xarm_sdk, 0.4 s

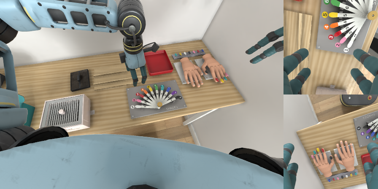R 385 -352 1163, 0 0 -100, 0 100 0, 112, tips 19 -66 131, 19 66 131, -19 66 131, -19 -66 131. L 393 62 1013, 0 0 -100, -88 -47 0, 70, tips 19 43 131, 19 -43 131, -19 -43 131, -19 43 131. Base. Head 6 63. Camera 116 6 1378, 45 5 -89, 11 -99 0
right.set_servo_cartesian([384.6, -352.0, 1163.2, 179.9, -0.1, -180.0])
right.set_gripper_position(850)
right.move_thumb(18.6, -65.8, 131.2)
right.move_index(18.6, 65.7, 131.2)
right.move_middle(-18.6, 65.7, 131.2)
right.move_ring(-18.6, -65.7, 131.2)
left.set_servo_cartesian([393.1, 62.5, 1013.4, 180.0, 0.3, -62.2])
left.set_gripper_position(532)
left.move_thumb(18.5, 43.2, 130.8)
left.move_index(18.6, -43.0, 131.0)
left.move_middle(-18.6, -42.9, 131.0)
left.move_ring(-18.6, 42.9, 131.0)
base.move(0.0, 0.0, 0.0)
head.move(6.1, 62.9)

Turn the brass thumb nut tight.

finish()
